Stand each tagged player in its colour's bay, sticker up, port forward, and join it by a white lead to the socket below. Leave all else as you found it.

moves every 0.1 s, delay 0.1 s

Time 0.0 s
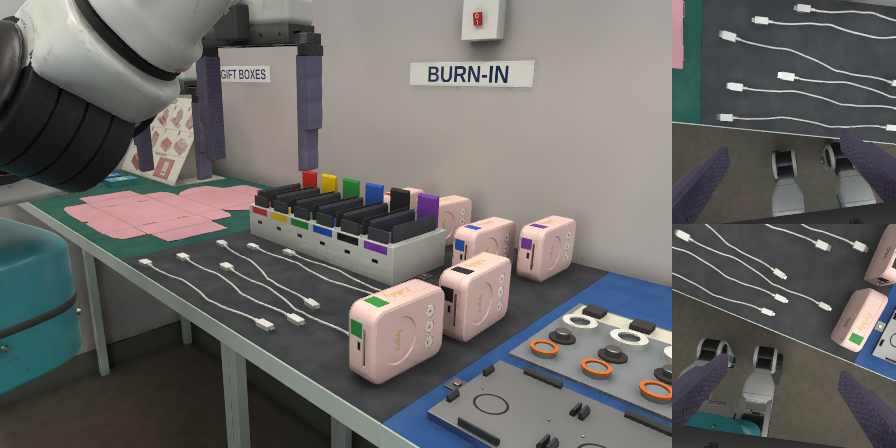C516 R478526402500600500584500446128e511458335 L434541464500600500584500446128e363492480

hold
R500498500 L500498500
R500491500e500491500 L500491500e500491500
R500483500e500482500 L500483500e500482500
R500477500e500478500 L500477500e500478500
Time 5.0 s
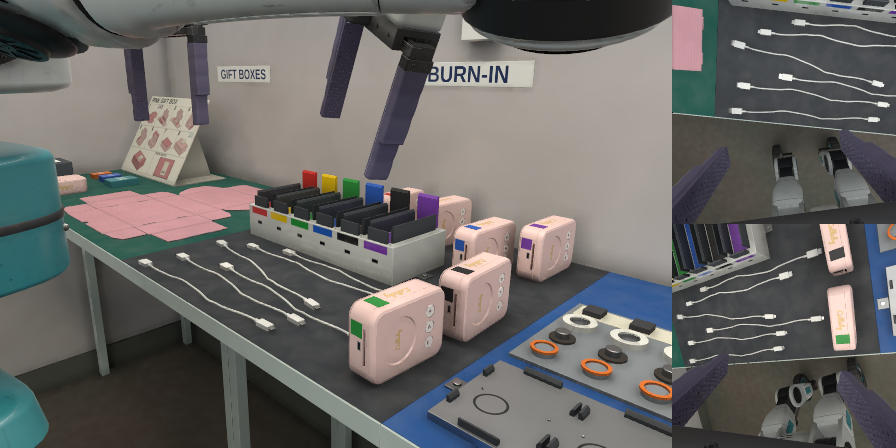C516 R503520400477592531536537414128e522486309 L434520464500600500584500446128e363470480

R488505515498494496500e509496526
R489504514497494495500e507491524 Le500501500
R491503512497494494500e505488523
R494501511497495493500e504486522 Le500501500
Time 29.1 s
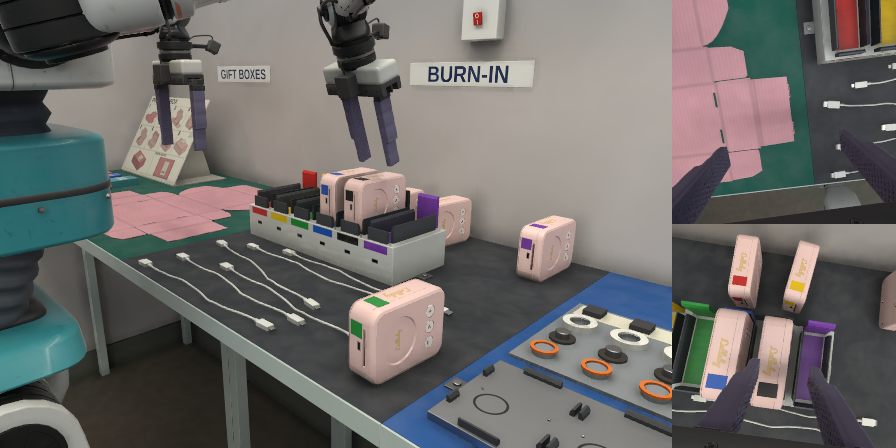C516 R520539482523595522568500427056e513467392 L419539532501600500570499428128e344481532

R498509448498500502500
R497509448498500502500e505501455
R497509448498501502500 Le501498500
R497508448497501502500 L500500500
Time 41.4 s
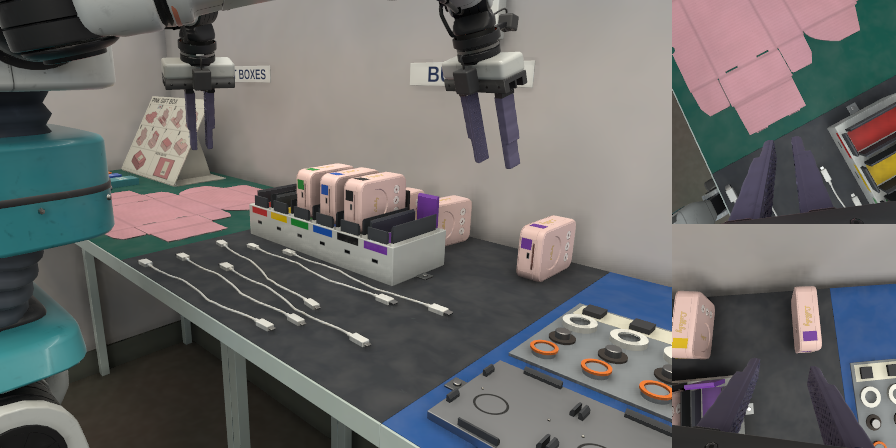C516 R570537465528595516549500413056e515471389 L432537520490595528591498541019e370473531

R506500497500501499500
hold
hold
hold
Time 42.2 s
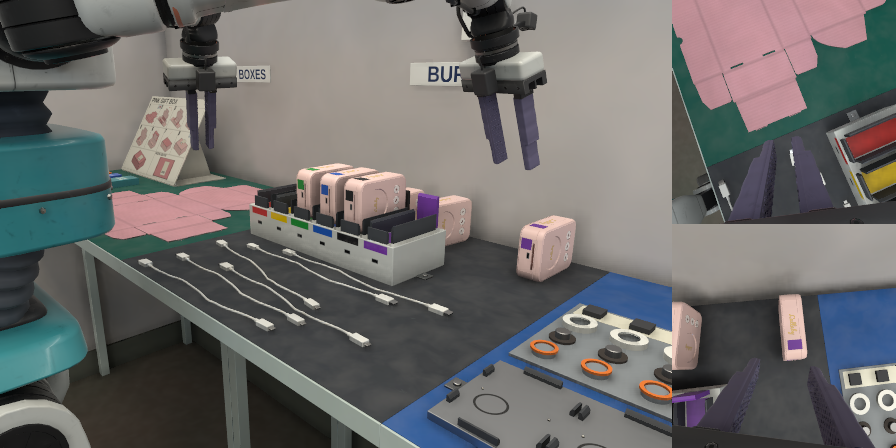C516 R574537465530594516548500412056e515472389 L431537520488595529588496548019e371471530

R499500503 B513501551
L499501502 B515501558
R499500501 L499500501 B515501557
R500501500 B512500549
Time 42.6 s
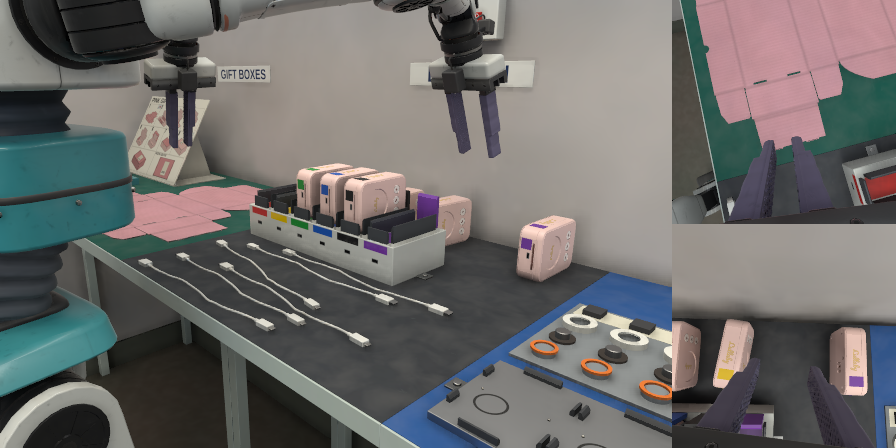C516 R566537497527594521561500421056e519472410 L416537530484595527579496561019e357471530

B508500534
R501499498 B503500515
R502499497 L501500499
hold
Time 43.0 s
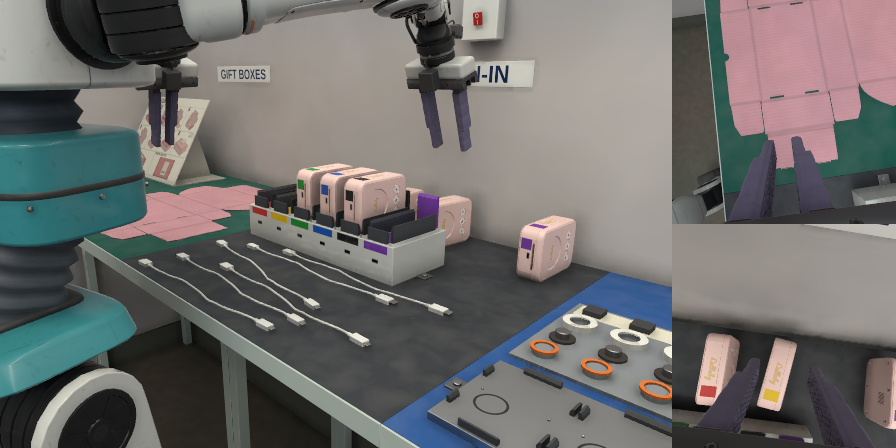C516 R560537514525594523567499426056e520472427 L407537533482595525574496567019e346471529

L501500500
hold
hold
hold
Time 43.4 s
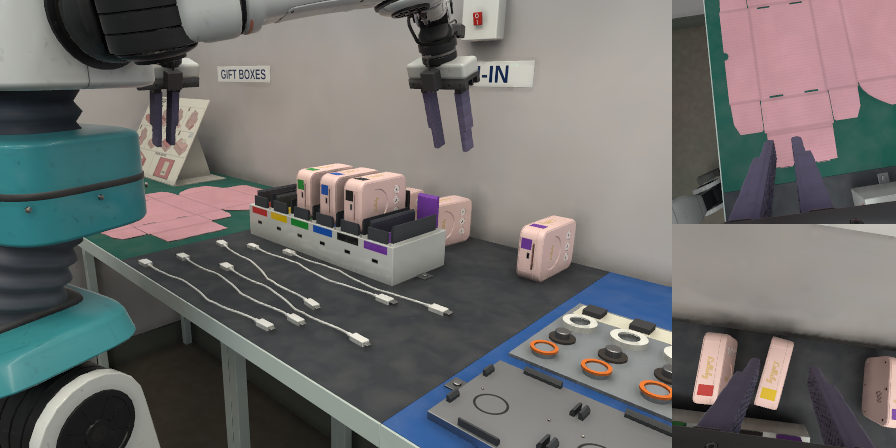C516 R560537513525594523567500426056e521472426 L408537533482595525574496567019e346471529

R499512501500502500500
R498526502500504500500
R497536503500505500500
R497540503500506500500
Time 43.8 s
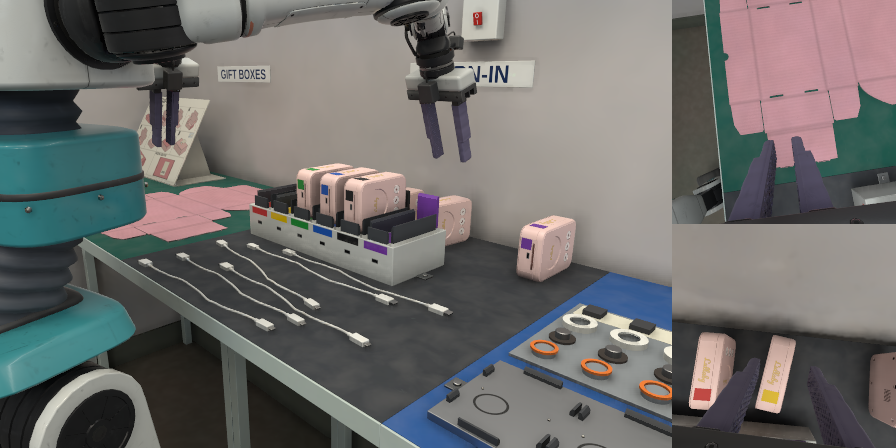C516 R559544514526594522564500423056e521474427 L408537533482595525574496567019e346471529

R498537502500506500500
R498529502500505500500
R498516501
R500505500501501500500
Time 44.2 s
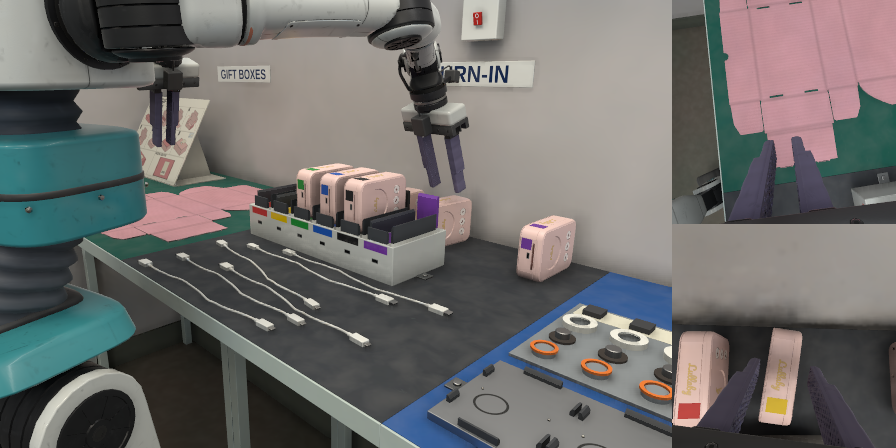C516 R558557515528594519559500419056e519481430 L408537533482595525574496567019e346471529

hold
hold
R500507501
R500515501499500500500
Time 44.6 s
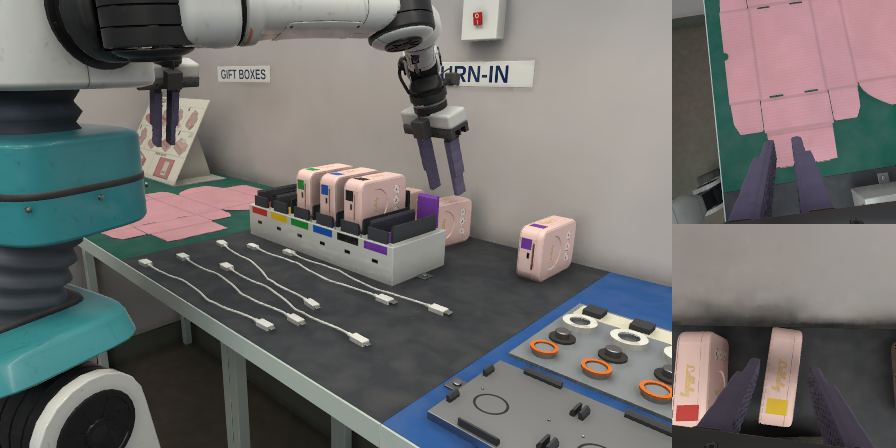C516 R558559515528594520558500418056e519482430 L408537533482595525574496567019e346471529

R500519500
R500519500
R500520500
R499518500
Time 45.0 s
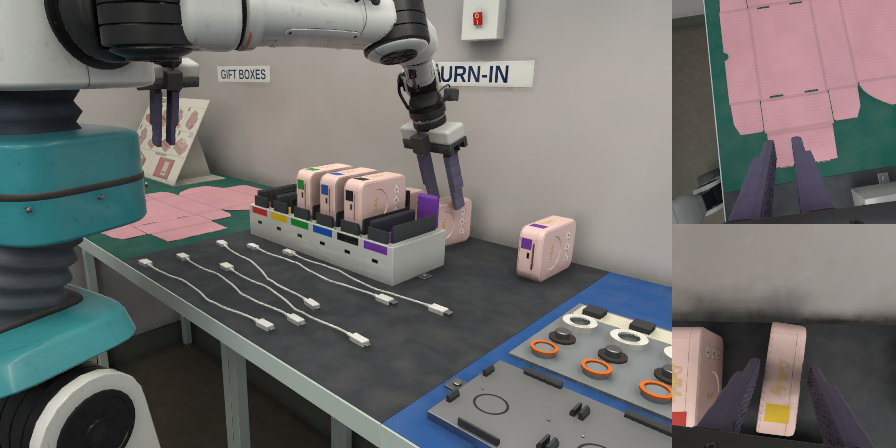C516 R559567515528594519558500418056e518486432 L408537533482595525574496567019e346471529

R499511500
hold
hold
R500500500500500500478
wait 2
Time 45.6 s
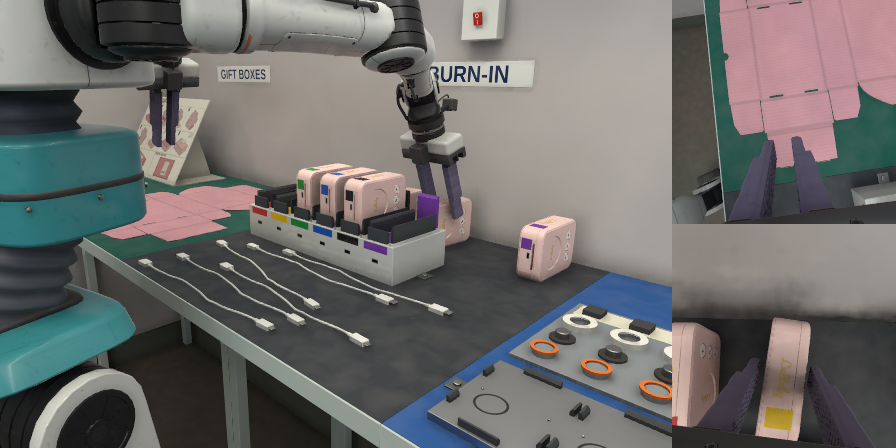C516 R558571515528594519558500418056e518488433 L408537533482595525574496567019e346471529

hold
R500500500
hold
hold
R500500500500500500490
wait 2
R500485500
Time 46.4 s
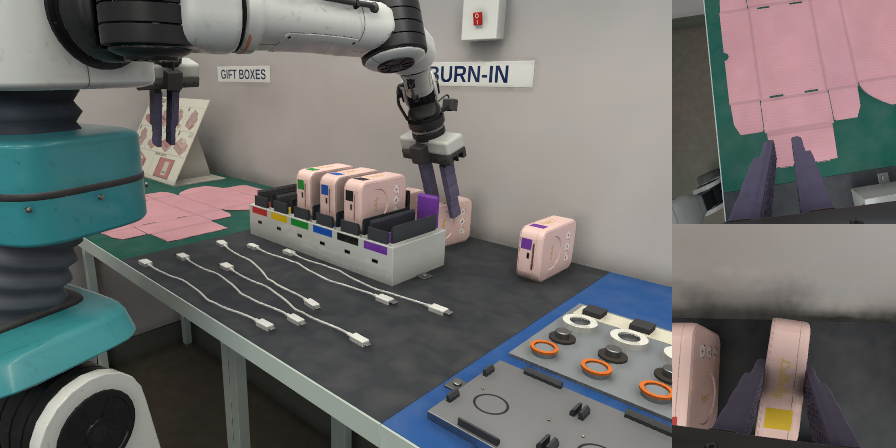C516 R558571515528594519558500418041e518488433 L408537533482595525574496567019e346471529

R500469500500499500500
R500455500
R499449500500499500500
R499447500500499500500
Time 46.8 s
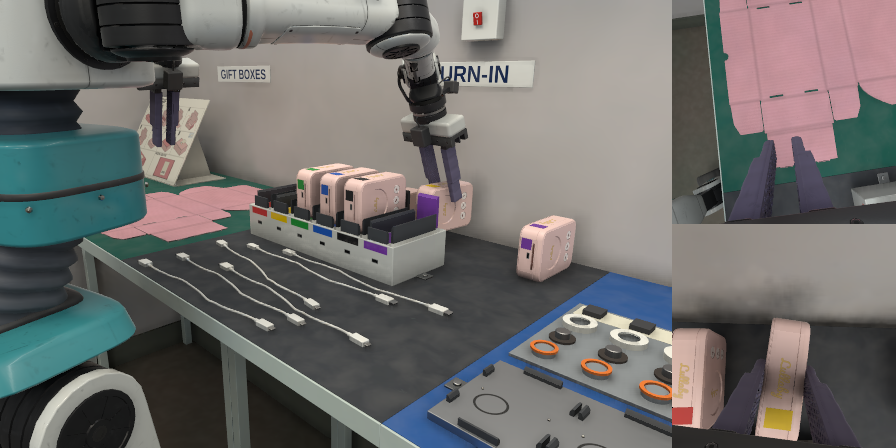C516 R558560515528594520559500419041e519482431 L408537533482595525574496567019e346471529

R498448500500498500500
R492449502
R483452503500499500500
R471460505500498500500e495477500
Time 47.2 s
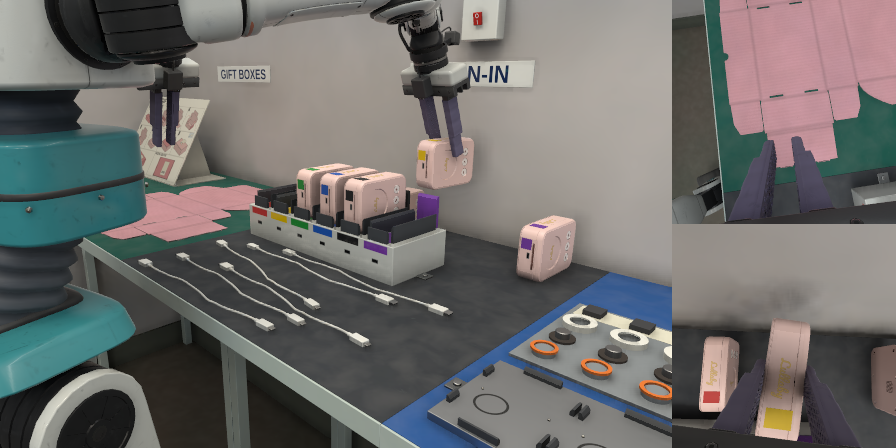C516 R557537515527594520560500420041e519472429 L408537533482595525574496567019e346471529

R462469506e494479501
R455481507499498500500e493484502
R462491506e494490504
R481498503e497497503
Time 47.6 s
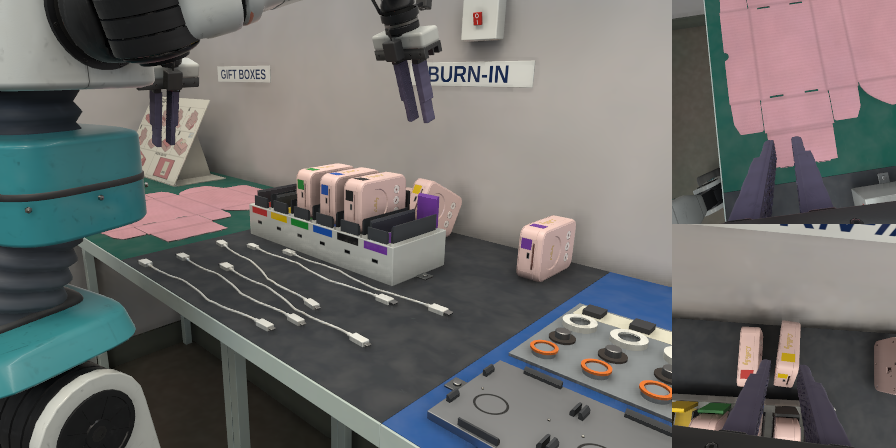C516 R541523518527594521563500422032e517463429 L408537533482595525574496567019e346471529

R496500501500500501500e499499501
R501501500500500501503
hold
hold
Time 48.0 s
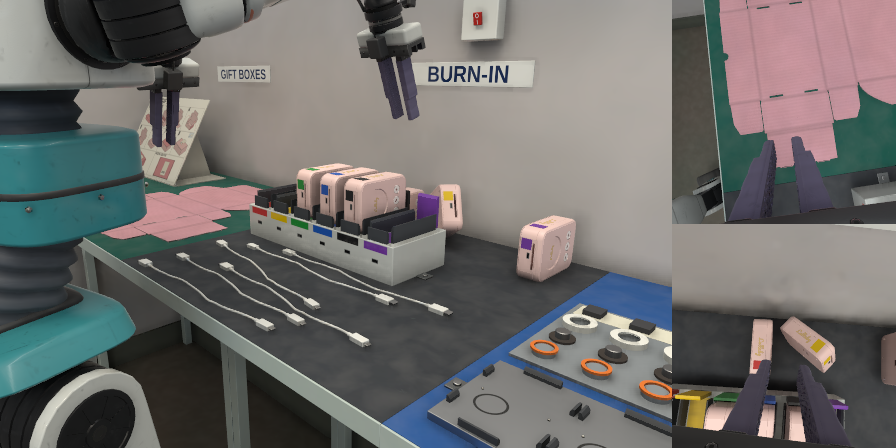C516 R536522518527594521563499422032e516462430 L408537533482595525574496567019e346471529

R500500500
R500500500500500500522
R502503499501505502500
R504506498502510504500
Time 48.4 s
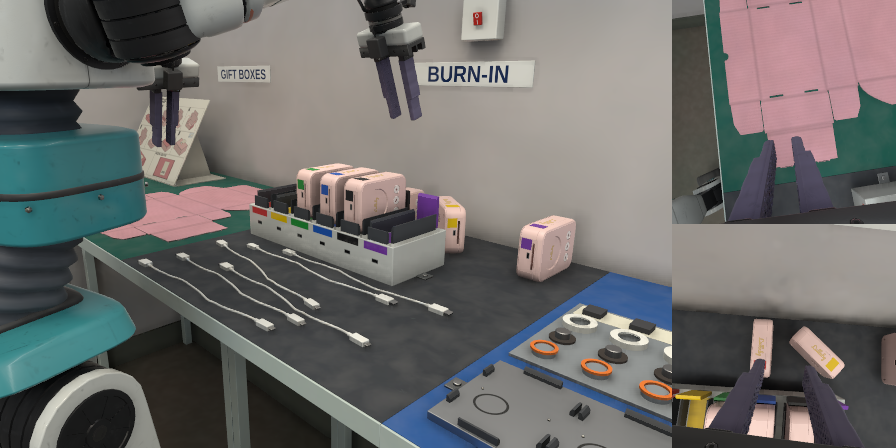C516 R536522519526594521563500422055e516462430 L408537533482595525574496567019e346471529

R505509498502514505500
R506510498503517506500
R506511498503518506500
R507511497503518506500
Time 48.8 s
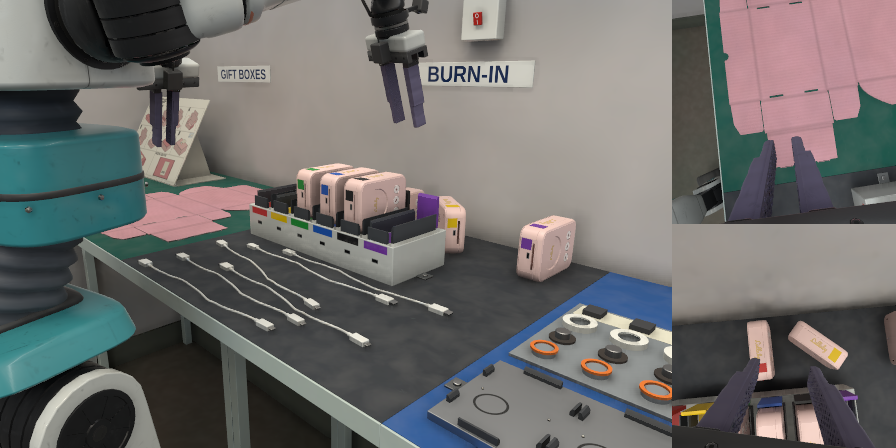C516 R538525518524595519549505413057e516464430 L408537533482595525574496567019e346471529

R506511497503517507500
R506511497503517507500
R506511498503518506500
R506511498503518506500
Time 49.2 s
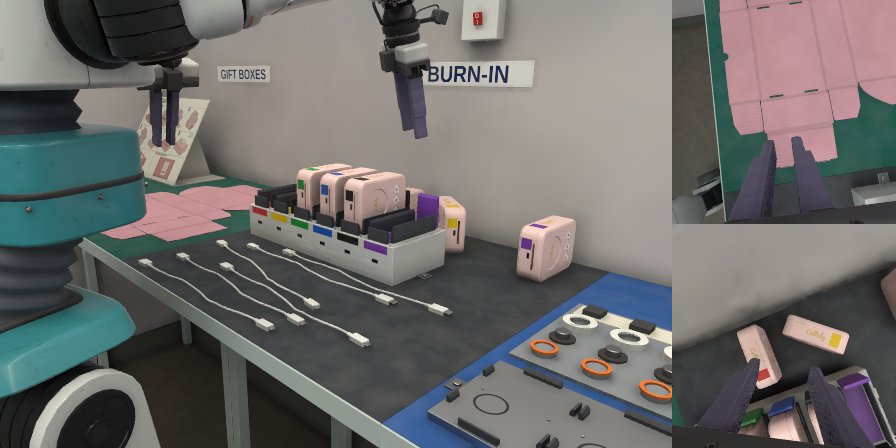C516 R541531516519597518520514403057e517467430 L408537533482595525574496567019e346471529

R506511498503517507500
R506511498503517507500
R506510498503518506500
R507511498503518506500
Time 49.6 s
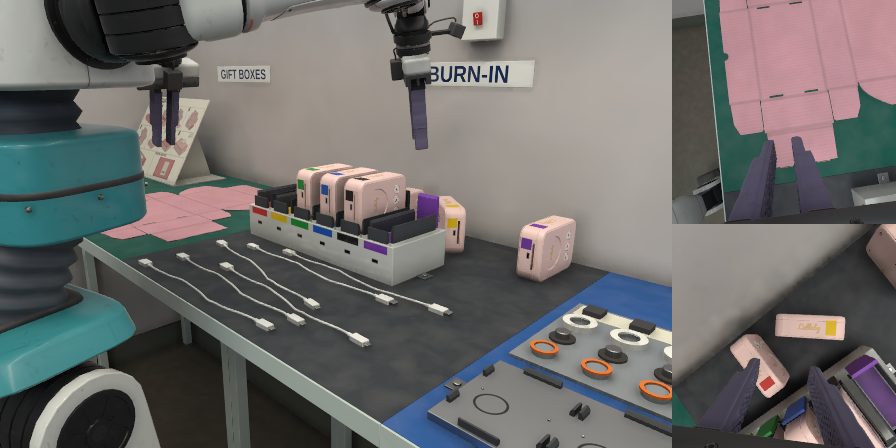C516 R544535515514597518491519402057e518470430 L408537533482595525574496567019e346471529

R506511498503517507500
R506510498503517507500
R507511498503518506500
R507511498503518506500
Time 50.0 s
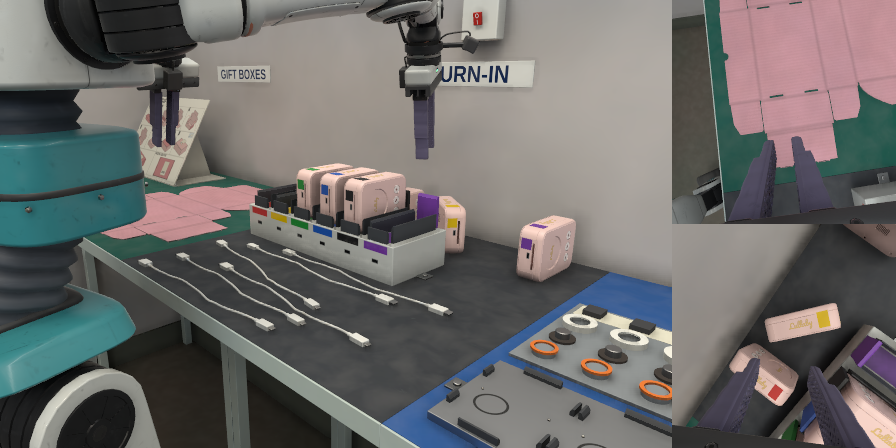C516 R546540515509598519464521409057e519474430 L408537533482595525574496567019e346471529

R506510498503517506500
R506510499503517507500
R506510499503518507500
R506511499503518506500
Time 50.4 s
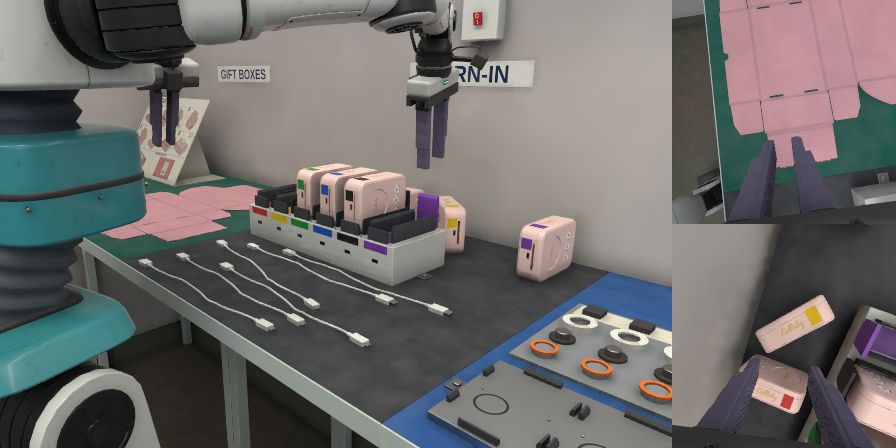C516 R549545514505598522439520424057e520477429 L408537533482595525574496567019e346471529

R507511498503517506500
R507510498503517506500
R507511498503518507500
R506511499503518507500
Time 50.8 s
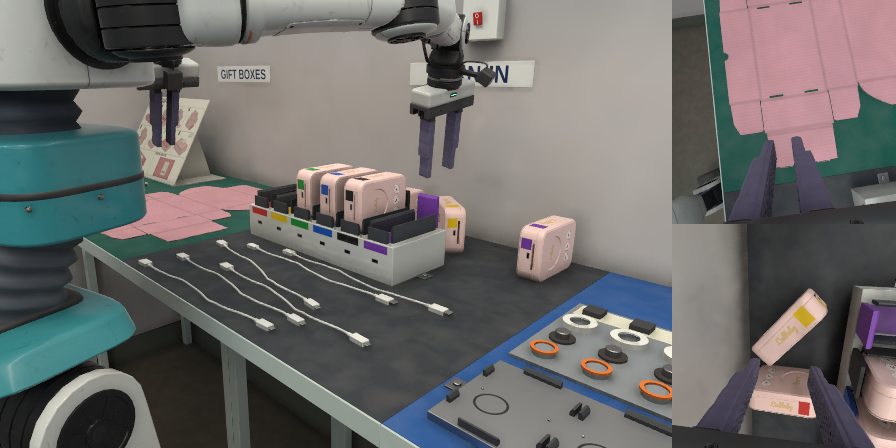C516 R552549513502597525419516444057e521480427 L408537533482595525574496567019e346471529

R507510499503517506500
R507510499503517506500
R507510499503518507500
R507511499503518506500
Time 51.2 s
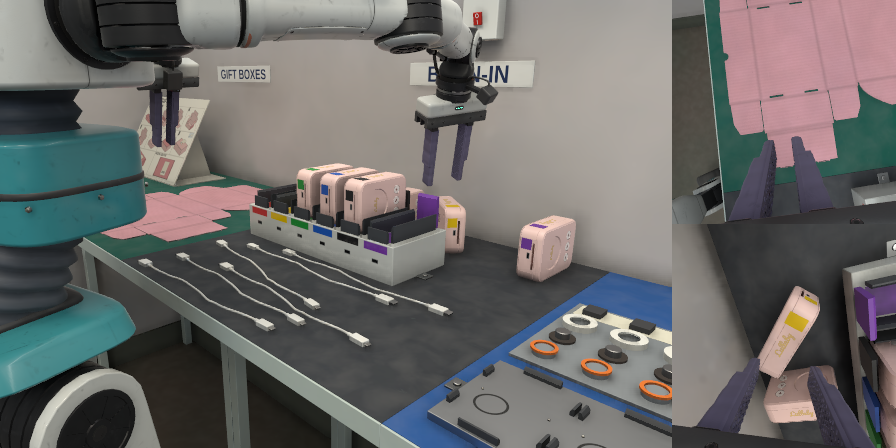C516 R555554512499596529406509468057e522483426 L408537533482595525574496567019e346471529

R506510498503516505500
R505508499502513505500e502501496
R504505499501508504500
R501501501501503501500
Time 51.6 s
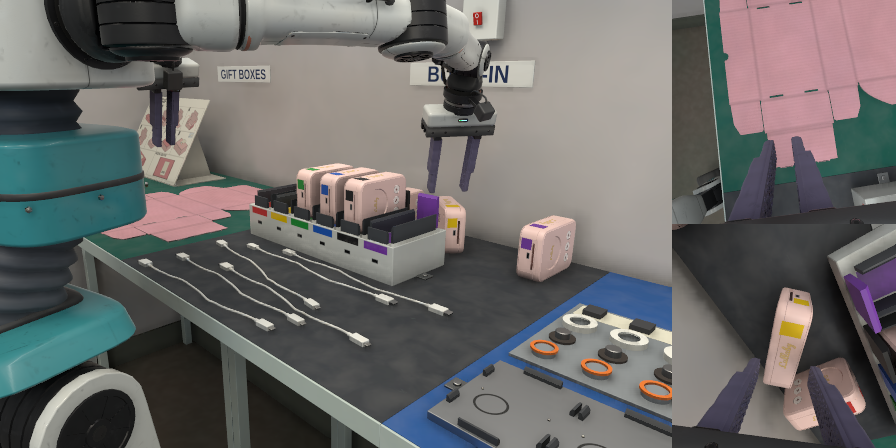C516 R557558512499594533400502490057e523485424 L408537533482595525574496567019e346471529

R500500500
hold
hold
R500506500
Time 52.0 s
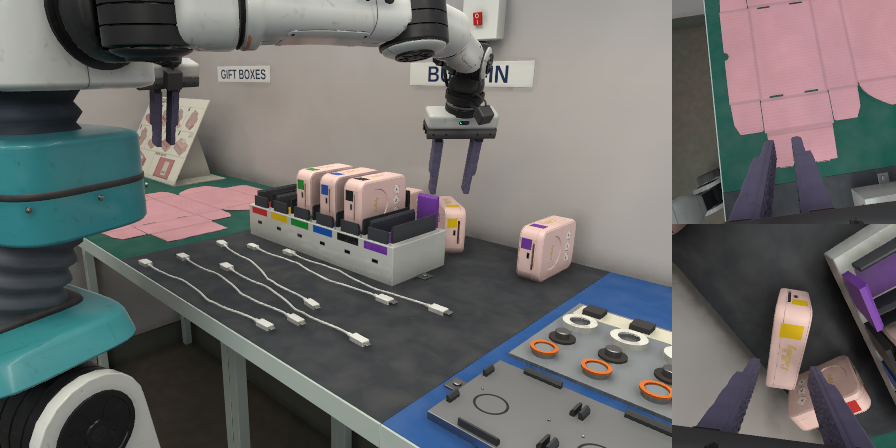C516 R558559512499594534400500496057e523485423 L408537533482595525574496567019e346471529

R500513500499500500500
R500518500
R500520500
R500519499
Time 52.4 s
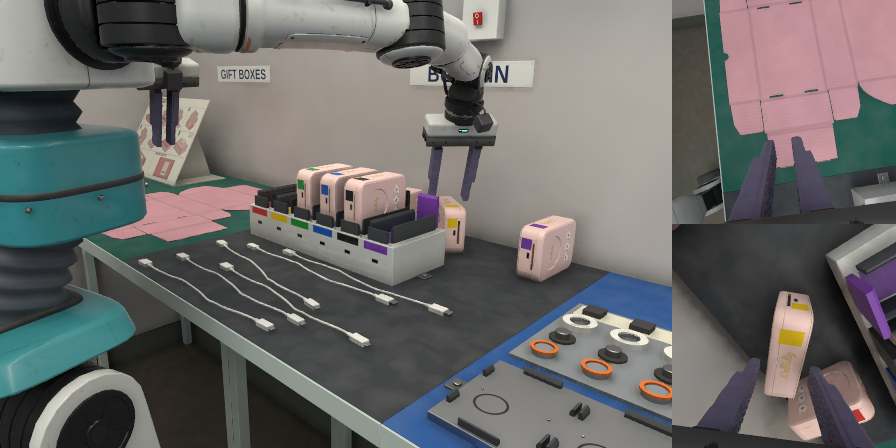C516 R558564512498594534400500495057e522488425 L408537533482595525574496567019e346471529

R500518500
R500512500
hold
R501500500
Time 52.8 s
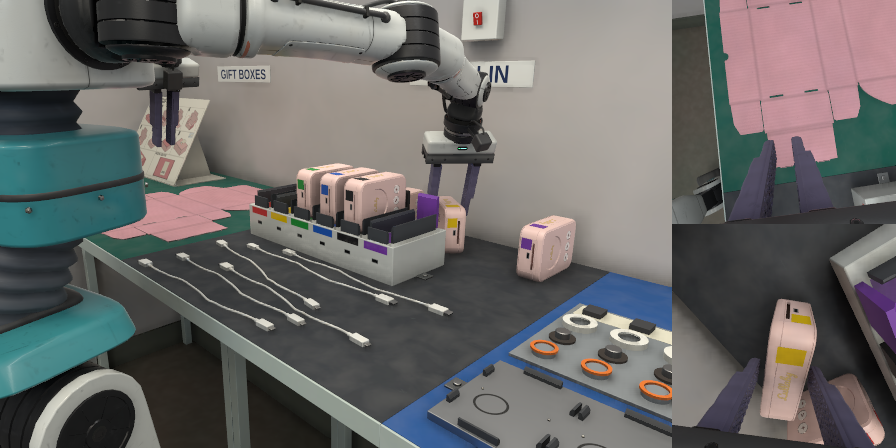C516 R558571512498594534400500495057e522492426 L408537533482595525574496567019e346471529

R500500500500500500477
hold
hold
hold
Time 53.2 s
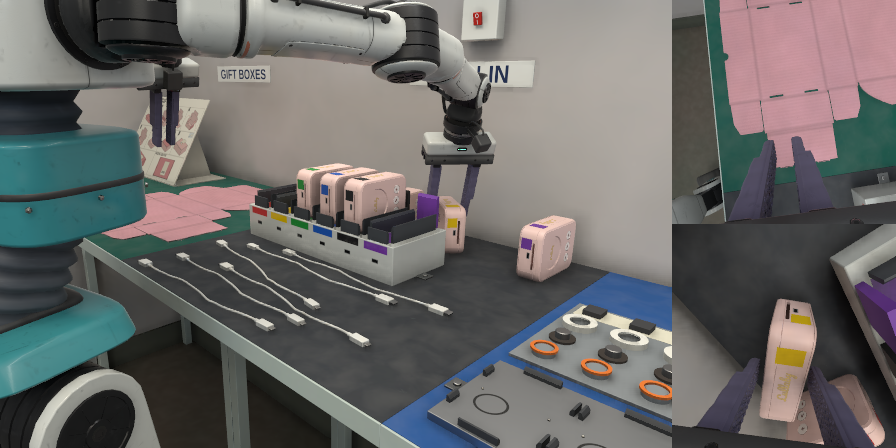C516 R558571512498594534400500495057e522492426 L408537533482595525574496567019e346471529

hold
hold
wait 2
R501484500500502500500
R501468500500504500500
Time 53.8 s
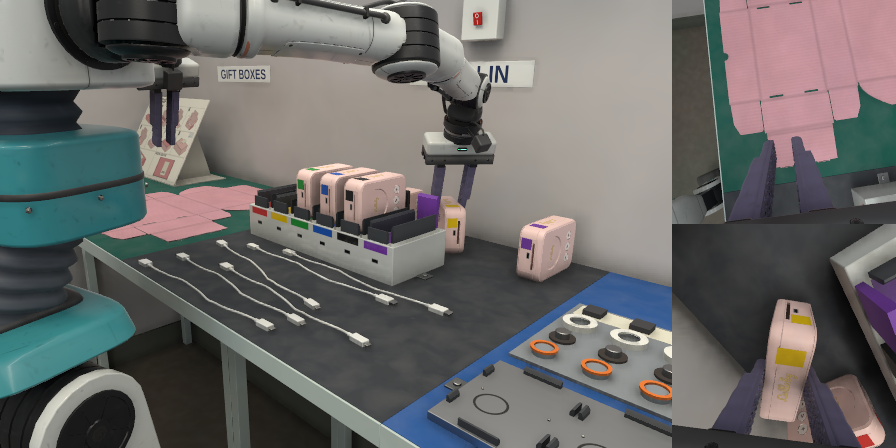C516 R558571512498594533400500496042e522492426 L408537533482595525574496567019e346471529

R501454500500506500500
R500448500500507500500
R499445500500508500500
R497447500500509500500
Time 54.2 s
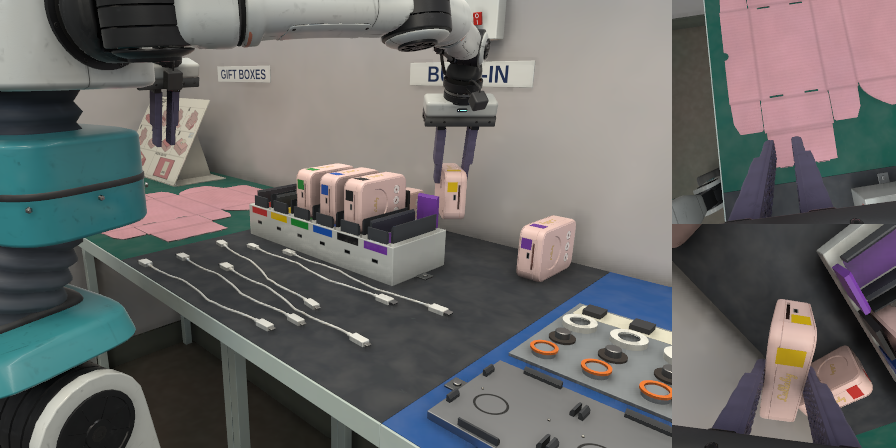C516 R559553512502594534400500504042e524482422 L408537533482595525574496567019e346471529

R491449502500510500500
R483452504500511500500
R471461506500512500500
R461470508500511500500e495476498
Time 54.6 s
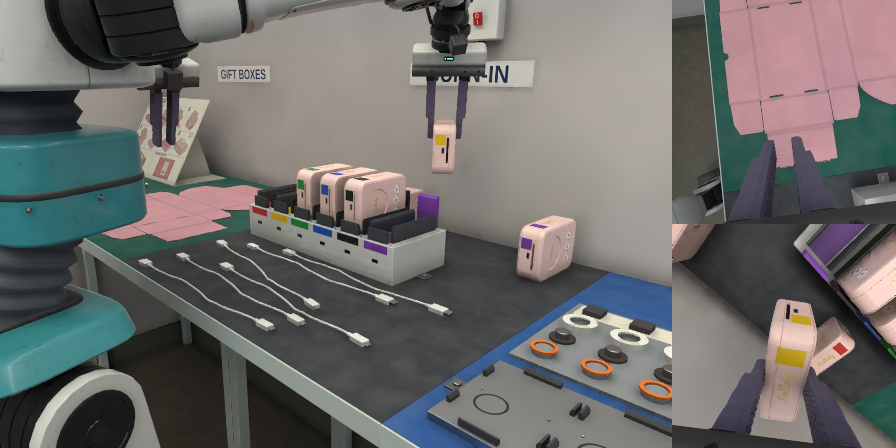C516 R553529513508594533402501522042e523470420 L408537533482595525574496567019e346471529

R454481510500510501500e493479502
R450490511500510501500
R449495510500510501500
R449495510500509500500
